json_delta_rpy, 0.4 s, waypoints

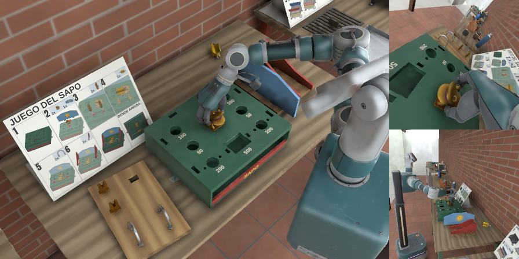R 474 -287 135, 3 -3 -100, 38 92 -2, 37, tips 15 19 124, 23 67 126, 6 75 125, -10 43 56, -22 42 51. Base. Camera 90 528 1152, 31 -56 -77, -88 -47 -1

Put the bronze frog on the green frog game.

{"arm": {"position": {"x": -1.0, "y": -0.3, "z": -3.6}, "rotation": {"roll": -0.1, "pitch": 0.3, "yaw": 0.1}, "grip": 0.46, "thumb": {"thumb_x": 0.1, "thumb_y": -2.2, "thumb_z": 0.2}, "index": {"index_x": 0.1, "index_y": 3.4, "index_z": 0.3}, "middle": {"middle_x": 0.0, "middle_y": 3.5, "middle_z": 0.0}, "ring": {"ring_x": -0.1, "ring_y": 0.1, "ring_z": -0.1}, "little": {"little_x": 0.3, "little_y": 0.0, "little_z": -0.1}}}
